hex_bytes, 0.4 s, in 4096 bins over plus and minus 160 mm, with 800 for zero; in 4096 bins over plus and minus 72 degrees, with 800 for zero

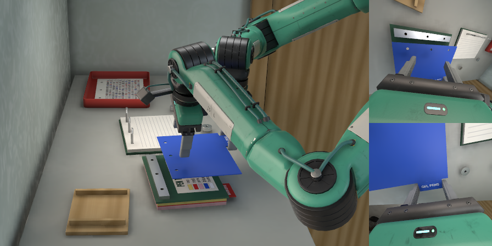R 119 591 1310, 0 100 1, -19 -1 98, 59. L 8 543 1205, -7 92 39, -17 -39 90, 75. Base. Camera 668, 1 39 92, 100 -3 0

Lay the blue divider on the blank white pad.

8ACA618038008008008D78017FB7FE800800800517800800800
